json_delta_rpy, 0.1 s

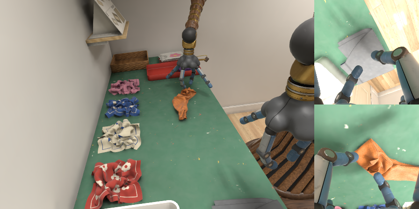R 582 -234 68, 8 9 -99, 65 75 13, 56, tips 0 -38 179, 146 0 158, 0 38 179, -146 0 158. L 502 555 239, 0 0 -100, -97 -24 0, 35, tips 0 27 179, 146 0 157, 0 -27 179, -146 0 158. Base. Camera 788 893 644, -1 -85 -52, -99 7 -10

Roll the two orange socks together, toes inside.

{"right": {"position": {"x": -3.2, "y": -5.5, "z": 1.2}, "rotation": {"roll": 0.3, "pitch": -0.7, "yaw": -0.3}}}
